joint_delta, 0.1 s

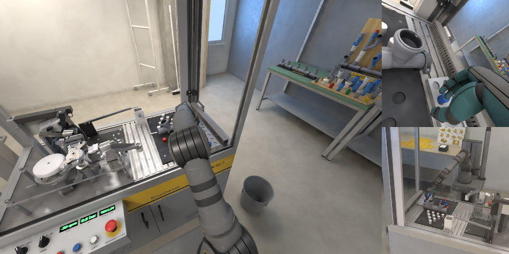R joints -10 38 -30 81 -11 39 52, 592 -166 59, -1 0 -100, 57 -82 -1, 25, tips 12 21 104, 18 58 105, 3 58 105. Torso joints 496. Base. Camera 17 122 619, 69 -33 -65, -43 -90 0

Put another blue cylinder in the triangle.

R561524517476519474455501t500501500i500500500m500500500 B500500500
